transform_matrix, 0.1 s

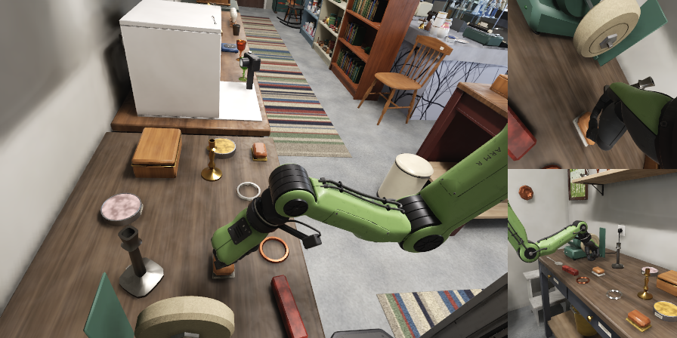R 558 -181 932, -6 -30 -95, 91 38 -18, 0, tips 17 40 106, 19 51 108, 7 44 72, -10 41 64. Camera 603 131 1442, -14 -75 -64, -99 10 10
matrix: -0.416 0.908 -0.056 0.558 0.873 0.381 -0.305 -0.181 -0.255 -0.176 -0.951 0.932; gripper: 0.000; thumb: 0.017 0.040 0.106; index: 0.019 0.051 0.108; middle: 0.007 0.044 0.072; ring: -0.010 0.041 0.064

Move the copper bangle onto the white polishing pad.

matrix: -0.414 0.909 -0.053 0.557 0.874 0.380 -0.302 -0.181 -0.255 -0.172 -0.952 0.932; thumb: 0.017 0.042 0.105; index: 0.019 0.048 0.107; middle: 0.007 0.044 0.069; ring: -0.010 0.041 0.061
